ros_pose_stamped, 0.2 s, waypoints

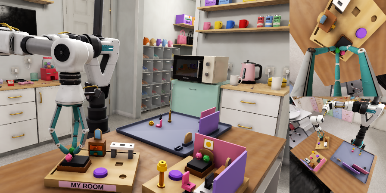R 553 -508 76, 0 0 -100, 68 -73 0, 15, tips 0 -14 199, 11 6 199, -14 7 199. Base. Camera 1124 -841 374, -64 74 -20, 75 66 3
pose: {position: {x: 0.5527, y: -0.5083, z: 0.0758}, orientation: {x: 0.931, y: 0.365, z: 0.000, w: 0.002}}
gripper: {position: 0.0151}
thumb: {thumb_x: 0.0000, thumb_y: -0.0141, thumb_z: 0.1990}
index: {index_x: 0.0106, index_y: 0.0065, index_z: 0.1990}
middle: {middle_x: -0.0138, middle_y: 0.0066, middle_z: 0.1991}
base: {forward: 0.0000, left: 0.0000, turn_left: 0.000}

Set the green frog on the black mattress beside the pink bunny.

pose: {position: {x: 0.5523, y: -0.5076, z: 0.0696}, orientation: {x: 0.929, y: 0.371, z: 0.000, w: 0.002}}
gripper: {position: 0.0003}
thumb: {thumb_x: 0.0000, thumb_y: -0.0086, thumb_z: 0.1972}
index: {index_x: 0.0034, index_y: 0.0020, index_z: 0.1963}
middle: {middle_x: -0.0062, middle_y: 0.0025, middle_z: 0.1966}
base: {forward: 0.0000, left: -0.0002, turn_left: 0.000}
